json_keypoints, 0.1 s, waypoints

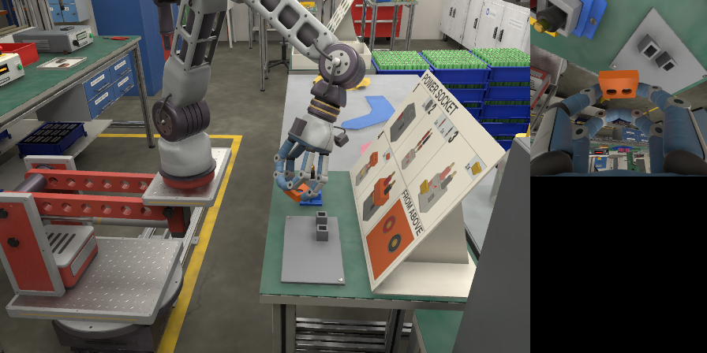R 648 -391 87, -38 -28 -88, 60 -80 0, 41, tips 18 -27 146, 18 30 146, -18 5 140, -18 -5 140. Camera 673 -1120 517, -9 87 -49, 100 9 -2
{"arm": {"points": [693.3, -356.4, 192.9, 629.9, -366.2, 86.9, 666.6, -415.1, 87.1], "thumb": [18.4, -27.4, 146.0], "index": [18.4, 29.7, 146.4], "middle": [-18.4, 5.4, 140.0], "ring": [-18.4, -5.2, 139.8]}}

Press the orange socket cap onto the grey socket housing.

{"arm": {"points": [688.3, -339.5, 198.8, 634.9, -368.8, 92.8, 671.6, -398.7, 93.1], "thumb": [18.4, 2.5, 134.3], "index": [18.4, -13.3, 127.4], "middle": [-18.4, -9.5, 132.0], "ring": [-18.4, 9.7, 131.9]}}
